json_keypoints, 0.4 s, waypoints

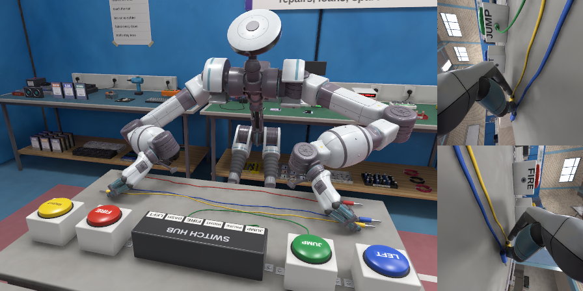R 776 -407 16, 11 -79 -60, 99 8 7, 8, tips 20 38 153, 23 79 155, 9 54 93. L 772 412 16, 4 80 -60, -100 -1 -8, 8, tips 20 -37 153, 24 -78 155, 9 -54 92. Camera 1619 204 567, -90 -23 -36, -25 97 0
{"right": {"points": [763.3, -311.7, 88.3, 762.2, -408.0, 15.4, 789.9, -405.8, 17.4], "thumb": [19.9, 38.2, 152.9], "index": [23.4, 78.7, 154.6], "middle": [8.8, 54.2, 92.5]}, "left": {"points": [766.9, 316.4, 88.5, 757.7, 412.1, 15.3, 785.9, 412.3, 17.5], "thumb": [19.8, -37.5, 152.9], "index": [23.6, -78.3, 154.5], "middle": [8.6, -54.1, 92.4]}}

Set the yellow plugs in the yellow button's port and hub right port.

{"right": {"points": [762.9, -311.6, 86.3, 766.0, -407.7, 13.7, 785.9, -406.1, 15.2], "thumb": [21.0, 43.0, 152.9], "index": [24.3, 72.0, 154.6], "middle": [8.8, 54.3, 92.0]}, "left": {"points": [767.0, 316.5, 88.6, 761.9, 412.2, 15.6, 782.1, 412.3, 17.1], "thumb": [21.2, -45.8, 153.6], "index": [24.6, -70.5, 155.3], "middle": [8.6, -54.2, 92.5]}}
